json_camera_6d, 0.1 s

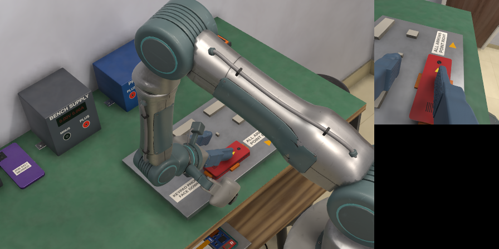R 93 69 1507, 63 -5 77, 66 55 -51, 55. Camera 1173, -9 -70 -71
{"arm": {"position": [0.093, 0.069, 1.507], "rotation": [0.396, -0.835, -0.382, 0.664, 0.548, -0.510], "gripper": 0.055}}

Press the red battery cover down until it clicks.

{"arm": {"position": [0.094, 0.073, 1.513], "rotation": [0.401, -0.837, -0.373, 0.663, 0.546, -0.512], "gripper": 0.055}}
